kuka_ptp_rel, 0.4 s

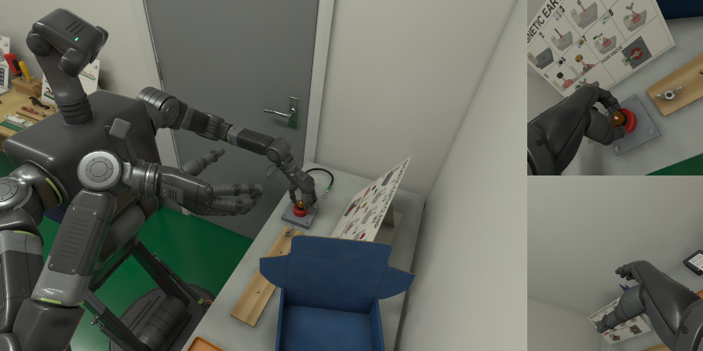R joints 79 36 -47 135 -141 82 -33, 423 -17 565, 40 90 -13, 90 -42 -14, 96, tips 15 -12 123, 21 106 124, 4 106 125, -13 107 122, -28 104 102. L joints -8 50 4 105 44 -58 10, 404 429 68, 0 -1 -100, -100 0 0, 32, tips 15 -23 124, 24 -70 125, 7 -70 125, -10 -40 65, -22 -40 58. Torso joints 386. Base. Camera 678 -413 962, -34 67 -66, 89 45 0

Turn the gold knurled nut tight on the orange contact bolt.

R: PTP_REL {A1 0.06, A2 -0.09, A3 -0.05, A4 -0.04, A5 -0.03, A6 0.06, A7 0.02}
L: PTP_REL {A1 10.32, A2 -17.97, A3 -2.76, A4 2.11, A5 -38.75, A6 -28.86, A7 39.66}
L: GRIP(31.1)
L: SET_ring({ring_x -0.1, ring_y 0.1, ring_z 0.9})
L: SET_little({little_x 0.8, little_y 0.0, little_z 1.0})
